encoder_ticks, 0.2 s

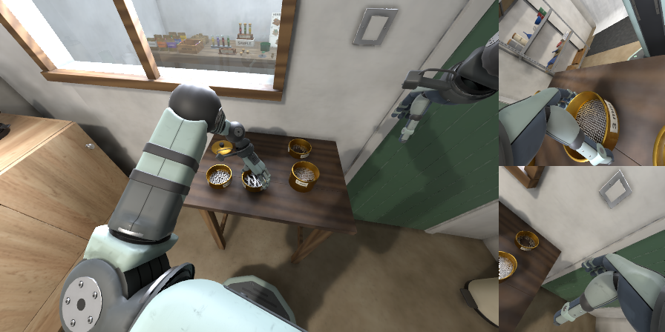R joints 161 13 33 88 43 -35 -18, 550 -157 329, 0 0 -100, 100 0 0, 81, tips 13 -10 103, 18 89 104, 3 90 105, -11 90 102. L joints 122 1 -21 85 -68 -36 -76, 478 166 28, 0 0 -100, 26 97 0, 81, tips 15 16 100, 18 -93 102, 3 -91 104, -11 -88 102. Torso joints 629. Camera 125 31 558, 59 26 -76, 40 -92 0
3882,2197,2422,3044,2534,1650,1846,81,13,-10,103,18,89,104,3,90,105,-11,90,102,3435,2064,1812,3012,1279,1634,1187,81,15,16,100,18,-93,102,3,-91,104,-11,-88,102,629

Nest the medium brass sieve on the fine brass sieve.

3882,2196,2422,3043,2534,1650,1846,81,13,-10,103,18,89,104,3,90,105,-11,90,102,3434,2064,1812,3012,1280,1633,1187,81,12,5,103,17,-77,107,3,-82,106,-10,-84,103,629
